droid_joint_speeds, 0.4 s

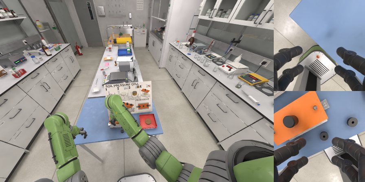R joints -36 4 56 55 116 153 -91, 461 79 120, 1 0 -100, -45 -89 -1, 42, tips 19 -29 146, 18 29 146, -18 29 146, -18 -29 146. L joints 28 -31 77 63 126 141 -128, 399 368 75, 0 0 -100, 70 -71 0, 57, tips 18 36 146, 18 -37 146, -18 -36 146, -18 36 146. Torso joints 759. Base. Camera 115 -9 762, 73 -9 -68, -12 -99 0

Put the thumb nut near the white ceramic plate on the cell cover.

[-0.03, -0.30, -0.10, 0.12, 0.47, -0.58, -0.47, 0.79, 0.000, 0.010, 0.002, 0.000, -0.003, 0.003, 0.000, -0.002, 0.003, 0.000, 0.000, 0.003, 0.00, 0.04, -0.08, 0.04, -0.01, 0.01, -0.01, 0.55, 0.000, 0.000, 0.000, 0.000, 0.000, 0.000, 0.000, 0.000, 0.000, 0.000, 0.000, 0.000, 0.007, 0.000, 0.000, 0.000]
